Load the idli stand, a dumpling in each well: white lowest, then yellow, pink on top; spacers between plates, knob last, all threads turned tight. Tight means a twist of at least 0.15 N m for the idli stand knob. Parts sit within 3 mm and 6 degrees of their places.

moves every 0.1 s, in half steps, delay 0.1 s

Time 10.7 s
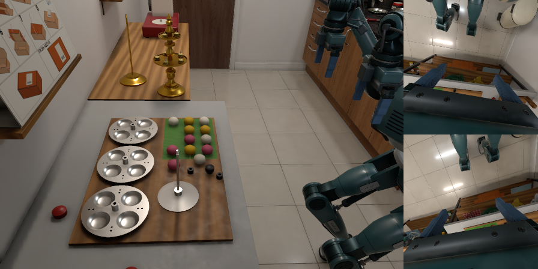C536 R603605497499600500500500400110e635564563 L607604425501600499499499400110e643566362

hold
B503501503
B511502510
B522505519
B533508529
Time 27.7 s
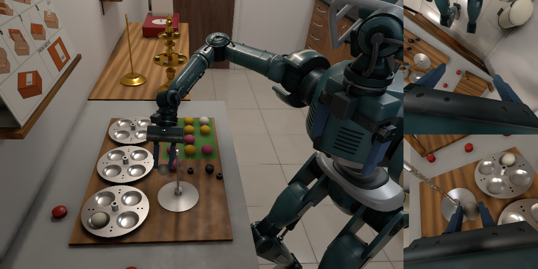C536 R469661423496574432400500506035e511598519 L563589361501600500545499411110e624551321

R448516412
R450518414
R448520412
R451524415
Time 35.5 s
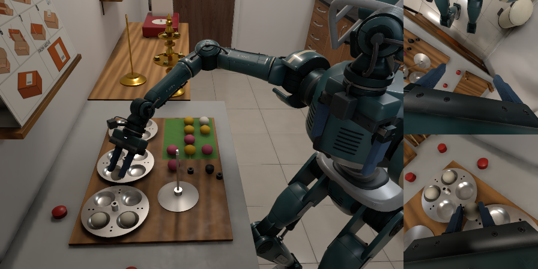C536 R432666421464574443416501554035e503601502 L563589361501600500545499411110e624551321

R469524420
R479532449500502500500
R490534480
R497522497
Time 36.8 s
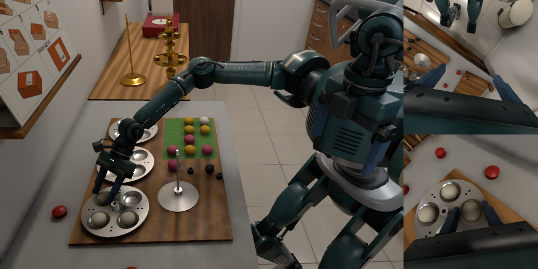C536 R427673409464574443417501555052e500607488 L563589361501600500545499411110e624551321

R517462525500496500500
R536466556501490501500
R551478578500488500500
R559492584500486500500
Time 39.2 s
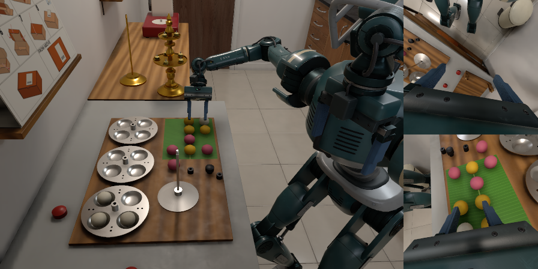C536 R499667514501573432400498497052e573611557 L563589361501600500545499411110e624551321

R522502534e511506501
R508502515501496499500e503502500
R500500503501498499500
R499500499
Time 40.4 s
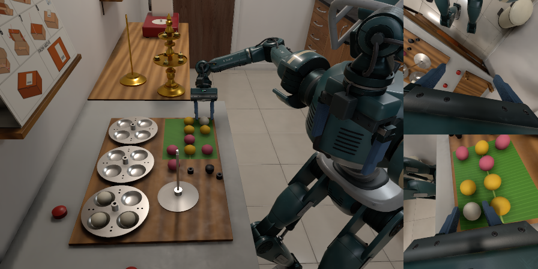C536 R503675520504574432400499493052e573612557 L563589361501600500545499411110e624552321

hold
R500500500500500500482
hold
hold
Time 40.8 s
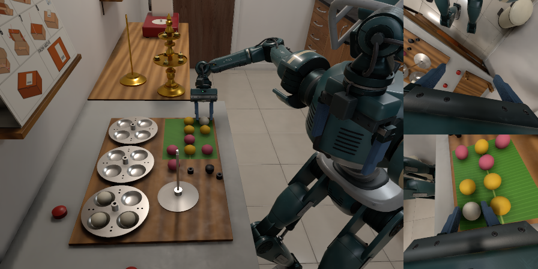C536 R503675520504574432400499493040e573612557 L563589361501600500545499411110e624552321

hold
hold
hold
R499490499
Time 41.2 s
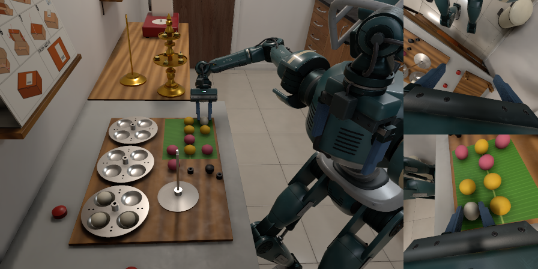C536 R503675520504574432400499493035e573612557 L563589361501600500545499411110e624552321

R498474494
R490464477
R476458449
R463462426e465500497
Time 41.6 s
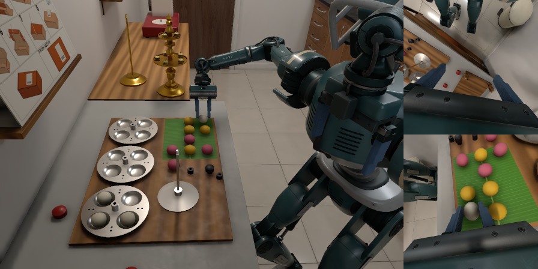C536 R501668514504574432400499493035e572610557 L564589361501600500545499411110e624552321

R457474413e452500494
R454482410e441494491
R456484408e436490488
R456484408e430492482
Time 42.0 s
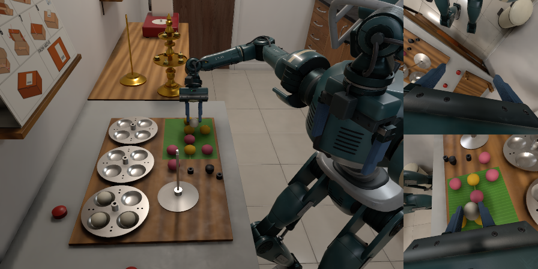C536 R491663495504574433400499492035e559609555 L563589361501600500545499411110e624551321

R456486408
R454488410
R454492410
R454494410
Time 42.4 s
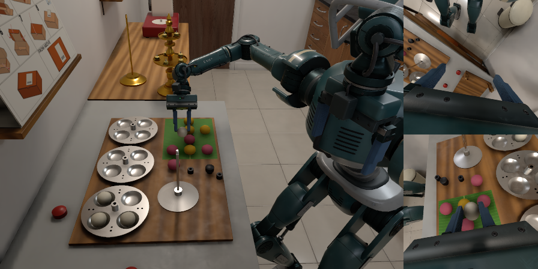C536 R481660474505574433400499492035e542607549 L563589361501600500545499411110e624551321

R454498407
R454502407
R456504408
R454506410
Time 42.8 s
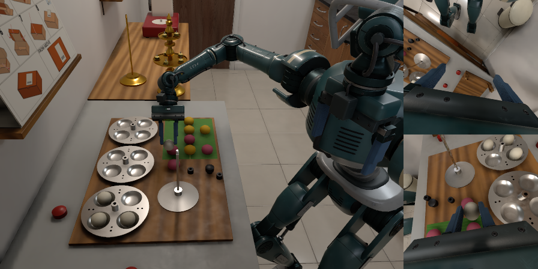C536 R470660453505574432400500492035e525604537 L563589361501600500545499411110e624551321

R454510410e435488427
R454512410e438494424
R454512410e444504419
R456518408e451506415
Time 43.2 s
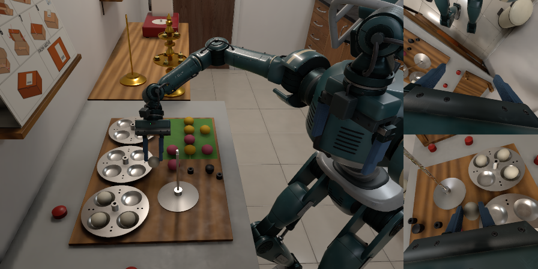C536 R460662433505573432400500492035e511603520 L563589361501600500545499411110e624551321

R456518411
R457520415
R459526421
R471534443
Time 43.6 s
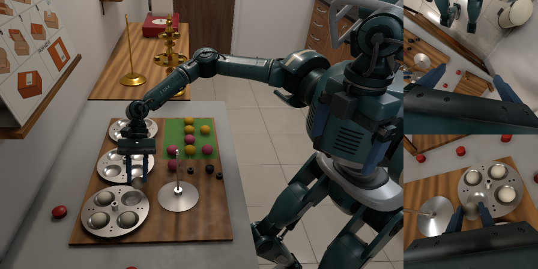C536 R451667414505573432400500492035e502607499 L563589361501600500545499411110e624551321

R485538471
R495528491
R499512499
R499502501
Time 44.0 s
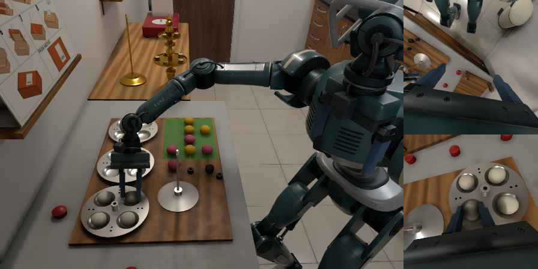C536 R449673409505573432400500493035e501611494 L564589361501600500545499411110e624551321

hold
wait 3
R499502501
hold
hold
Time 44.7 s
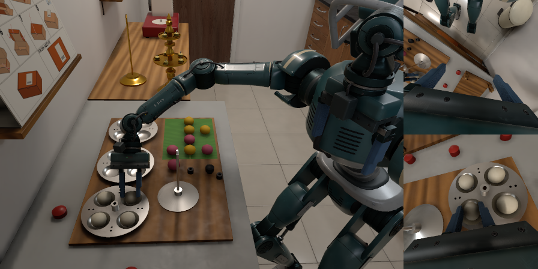C536 R448673410505573432400500493035e501611494 L564589361501600500545499411110e624551321

R503502500
hold
R501502499
R501502499
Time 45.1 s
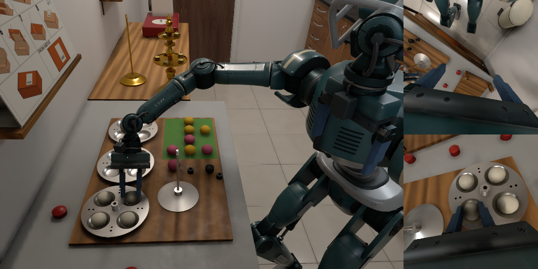C536 R449673410505573432400500493035e501611494 L564589361501600500545499411110e624551321

hold
hold
R500502500500500500517
hold
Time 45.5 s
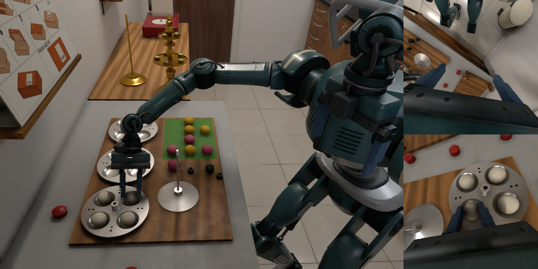C536 R449673410505573432400500493040e501611494 L564589361501600500545499411110e624551321

hold
hold
R500496500
R503480503500502500500
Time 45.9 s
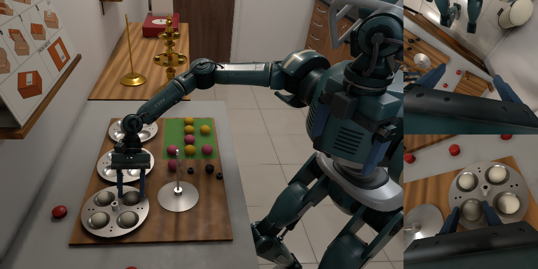C536 R449673410505573432400500493052e501611494 L563589361501600500545499411110e624551321

R508464512
R523464538500506500500
R543474566500512500500
R553486581500516500500e539468604 Le500500500
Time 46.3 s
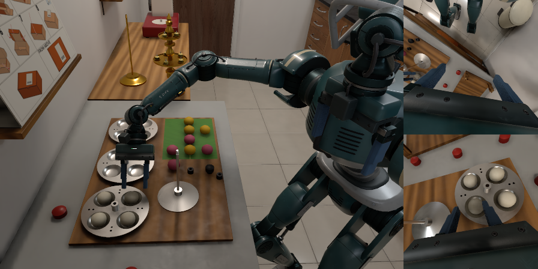C536 R454666418501573432400499498052e504605507 L563589361501600500545499411110e624551321

R556496584500516500500e547474598
R559502584499514499500
R560504586500514497500
R559502587501514499500
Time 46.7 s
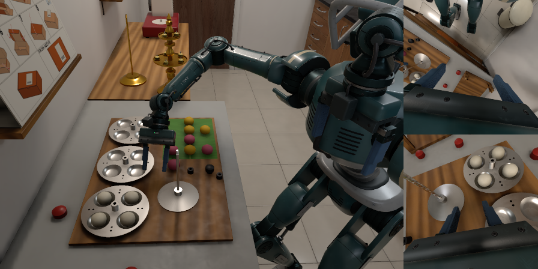C536 R467666437492573432401500511052e517602529 L563589361501600500545499411110e624552321

R557502585500514500500
R557504585500514500500
R557504585501516499500
R555502585501516499500
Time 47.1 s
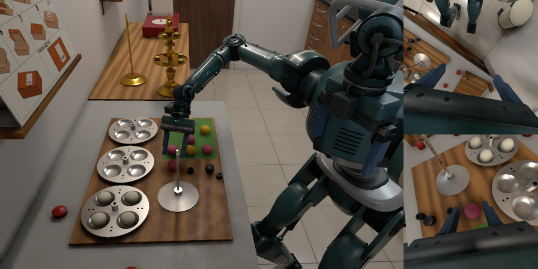C536 R480667456484574434403499523052e537606546 L563589361501600500545499411110e624552321

R553502584500514500500
R543504566499510499500
R529502541500508497500
R514502519501504499500
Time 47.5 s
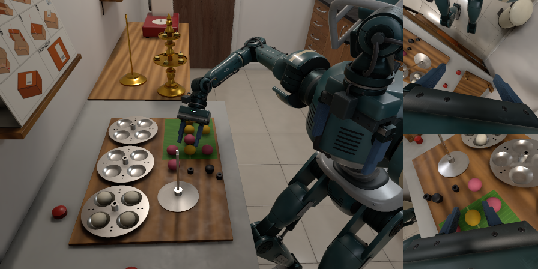C536 R489668470478573436405500532052e556611554 L564589361501600500545499411110e624552321

hold
R499500501
hold
R500502500
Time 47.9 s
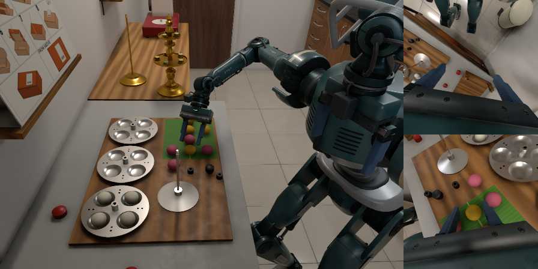C536 R490668471478574436405500532052e557611555 L563589361501600500545499411110e624552321

R500514500
R499528501
R499532501
R500532500
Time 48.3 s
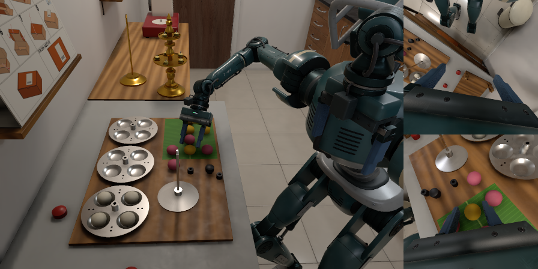C536 R490673471478574436405500532052e556611554 L563589361501600500545499411110e624552321

R499518499e495508497
R500506500e499506499
hold
hold
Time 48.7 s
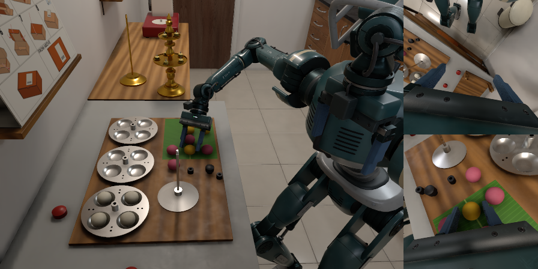C536 R490675471478574436405500532052e555611554 L564589361501600500545499411110e624551321

hold
hold
hold
R499498499
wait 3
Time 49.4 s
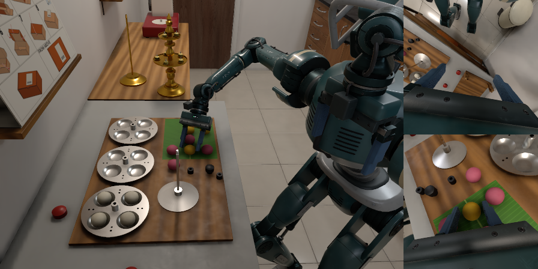C536 R489675471478574436405500532052e555611554 L563589361501600500545499411110e624551321

R500500500500500500483
hold
hold
hold
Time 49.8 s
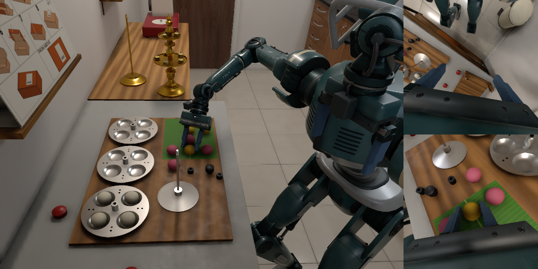C536 R489675471478574436405500532039e555611554 L563589361501600500545499411110e624551321

R499490499
R495472497
R475456487
R443450473500504500500
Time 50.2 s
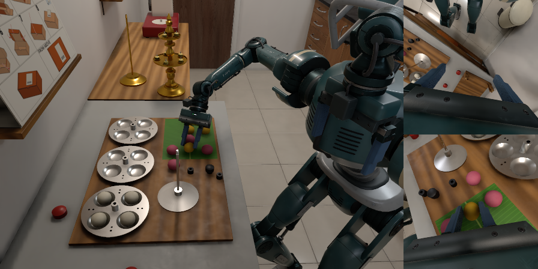C536 R487669470478574436405500532036e554611553 L564589361501600500545499411110e624551321

R419456460500506500497
R408464454500506500496
R402474450500506500509
R401482449500506500500e411470440
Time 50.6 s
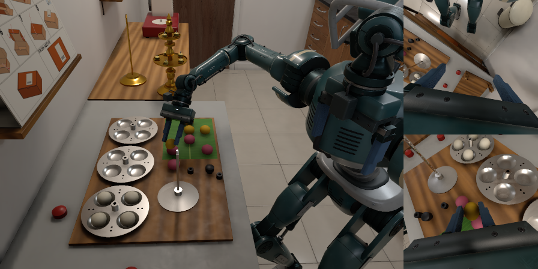C536 R468661460476574437407500536035e535605545 L564589361501600500545499411110e624551321

R399494450500506500500e416470433
R402504453500506503500e422480428
R401514452500506503500e427492421
R402524453500506500500e430504412
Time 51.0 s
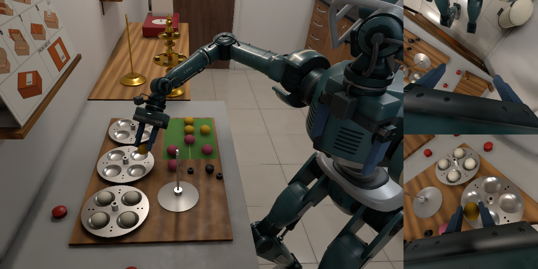C536 R446661449473573438408500540035e517601529 L564589361501600500545499411110e624551321

R408532456500506500500
R413538460501506501500
R435544469501506501500
R464546484
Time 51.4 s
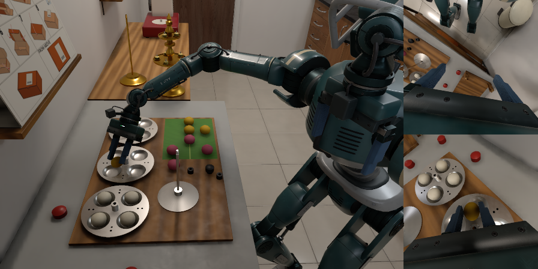C536 R428668440472574439410501543036e505606510 L563589361501600500545499411110e624551321

R486536499
hold
R499504501
hold
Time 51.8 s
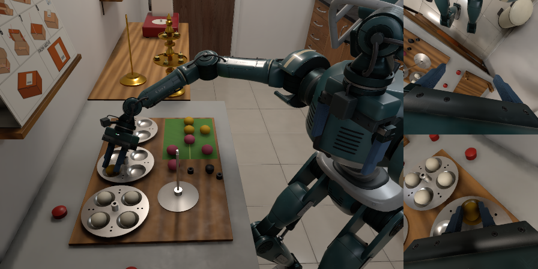C536 R426673439471573439410501544036e505609507 L564589361501600500545499411110e624551321

hold
hold
R501500501500500500516
hold
hold
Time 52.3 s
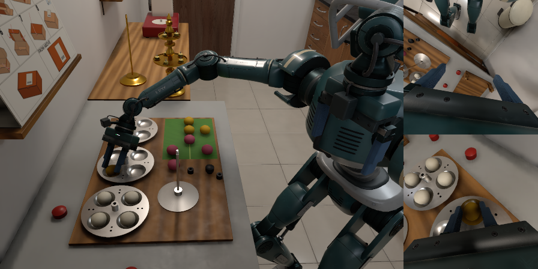C536 R426673439471573439410501544049e505610508 L563589361501600500545499411110e624551321

hold
R500496500
R503480503
R511464512
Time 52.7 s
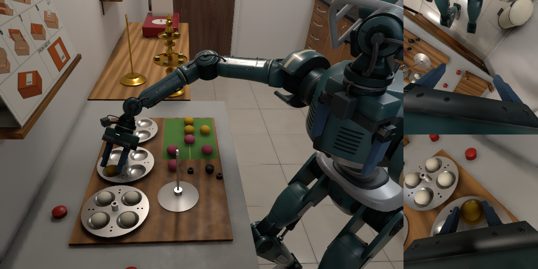C536 R426671440471574439410501544052e505608508 L563589361501600500545499411110e624551321

R535464536500498500500
R558474559500496500500
R570486572500496500500
R574498576500494500500
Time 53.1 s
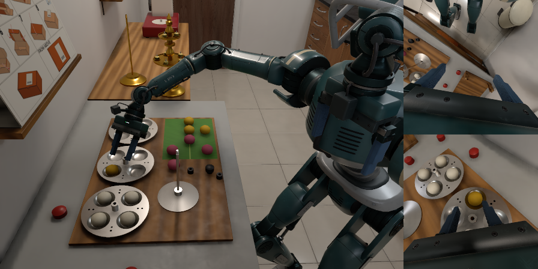C536 R437665451471574439409500542052e513604524 L563589361501600500545499411110e624551321

R576502577500494500500
R576502577499494499500
R576502579499494499500
R575504578
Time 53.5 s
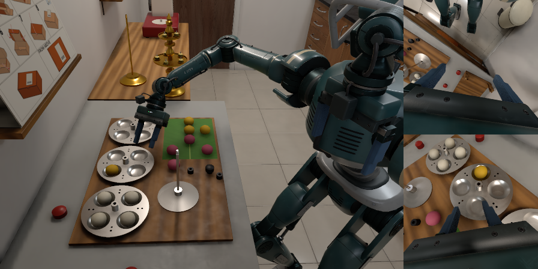C536 R454666468474573437408500538052e529605541 L563589361501600500545499411110e624551321

R576504577500496500500
R576504577500494500500e591514548
R574502576500494500500e588518539
R574502576500494497500e592520534
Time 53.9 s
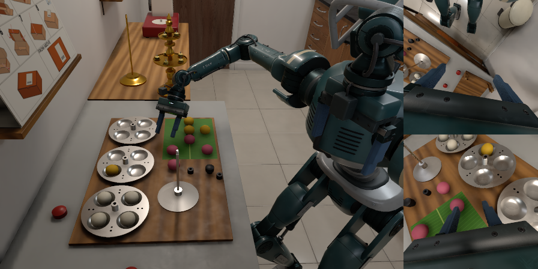C536 R471667485475573437407499535052e550608552 L564589361501600500545499411110e624551321

R574502576499494499500e593518527
R571504573e592516519
R556502557500496500500e572512511
R537502539
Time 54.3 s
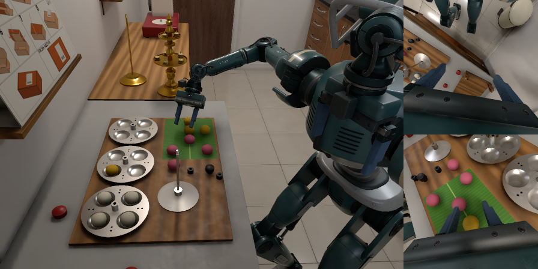C536 R486667501477573435405499532052e569612556 L564589361501600500545499411110e624551321

R517502519
hold
R500500500
hold
R500502500
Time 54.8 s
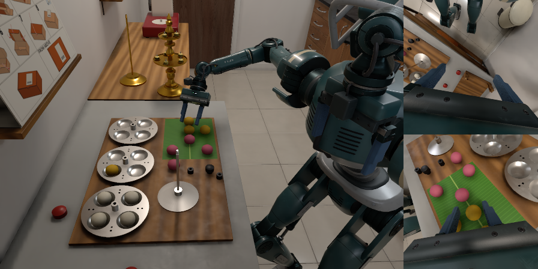C536 R488667503478573435405499532052e572612557 L563589361501600500545499411110e624551321

R499514501
R497526500
R499532499
R500530500
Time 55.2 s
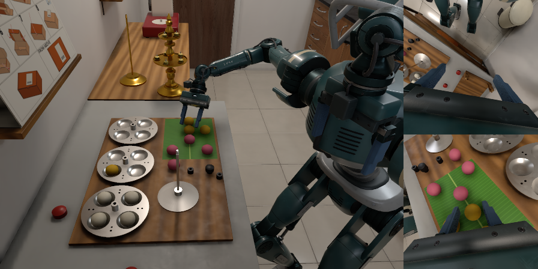C536 R488672503478573435405500532052e570612557 L563589361501600500545499411110e624551321

R500518500
R500506500
hold
hold
R500500500501500499483
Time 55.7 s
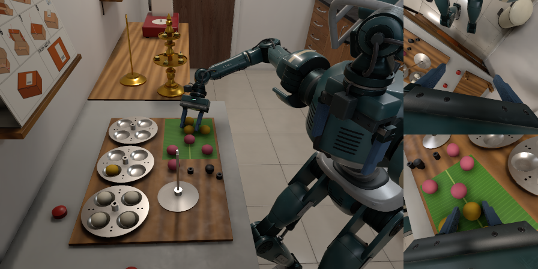C536 R488675503478573435405499532052e570612557 L563589361501600500545499411110e624551321

hold
R500500500
hold
hold
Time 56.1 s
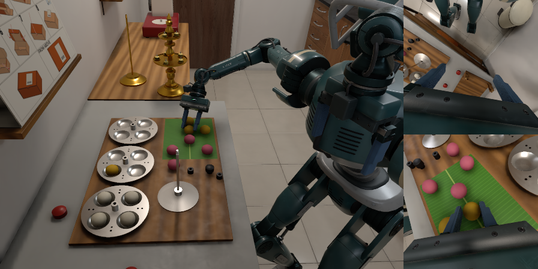C536 R488675503478574436405500532038e569612557 L563589361501600500545499411110e624551321

hold
R499492499
R496476498
R480466486
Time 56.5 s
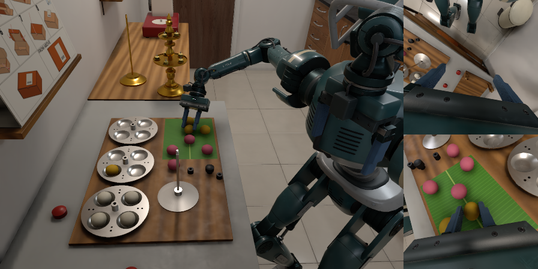C536 R487672503478574436405500532036e569612557 L563589361501600500545499411110e624551321

R452466468500502500500
R431476452500504500500
R421490444499504501500
R417498443499506501500
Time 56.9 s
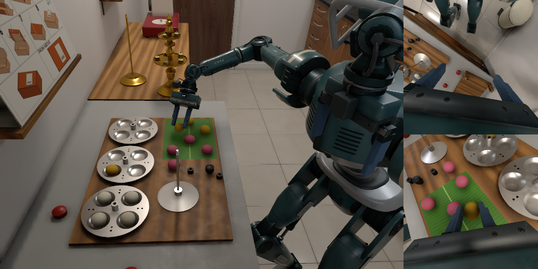C536 R474667493477573436406500534036e555609554 L563589361501600500545499411110e624551321

R417500443500506500500
R417500443500506500500
R417500443
R417500443501506501500e417486446
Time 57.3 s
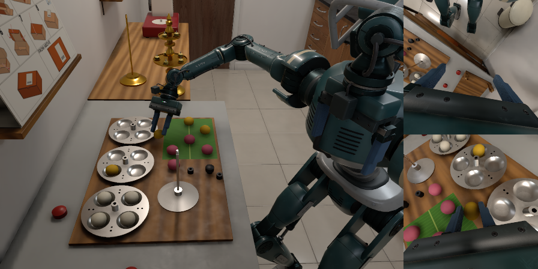C536 R455667481475573437407501537036e535606545 L564589361501600500545499411110e624551321

R417500443501506501500e421482439 Le500498497
R418500444500506500500e425490433
R418500444499506501500e430498428
R422506446500506503500e435502424
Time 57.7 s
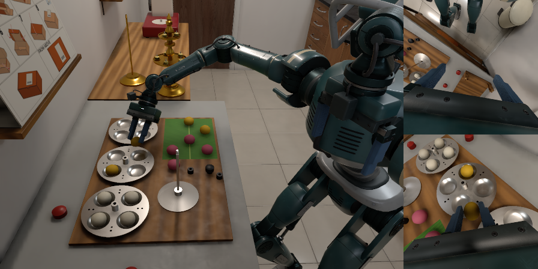C536 R437667468472573437409501541036e518604530 L563589361501600500545499411110e624551321

R426512450501504501500
R445522463500504500500
R471532480
R489528497
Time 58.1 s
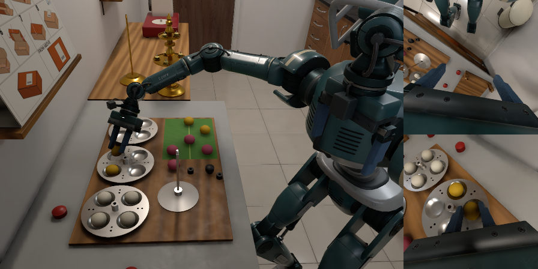C536 R425672459471573438410501543036e508608516 L563589361501600500545499411110e624551321

hold
hold
hold
hold
R500500500500500500516
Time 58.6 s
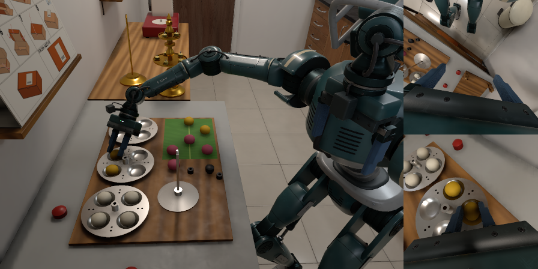C536 R424673459470573438410500544036e508609516 L563589361501600500545499411110e624551321

hold
hold
hold
R503492503
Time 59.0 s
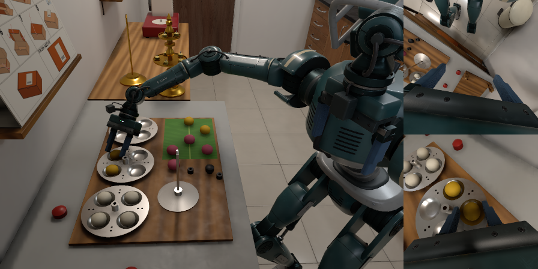C536 R424673459470573438410500544052e508609516 L563589361501600500545499411110e624551321

R507474505
R520464520
R546466545500498500500
R564478563500496500500
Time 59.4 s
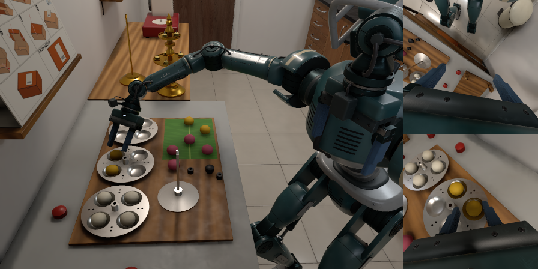C536 R430667464471573438410500543052e513605524 L563589361501600500545499411110e624551321

R574492571500494500500
R575500572501494499500
R574502571500494500500
R575502572
